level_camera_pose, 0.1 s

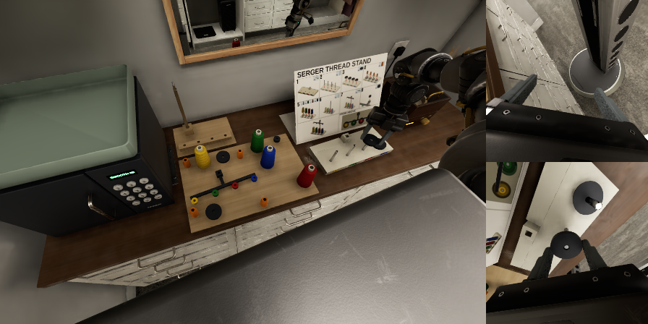R 505 620 508, -8 99 -15, 91 1 -41, 57. L -214 710 -78, 65 75 17, -39 51 -77, 110. Base. Head -22 57. Camera 1620, 0 84 54, 100 0 0
R626655377492599485591501459057 L446678231565575517461551423110 B500500500 E500500

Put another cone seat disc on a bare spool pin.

R626656377492599485591501459047 E501500
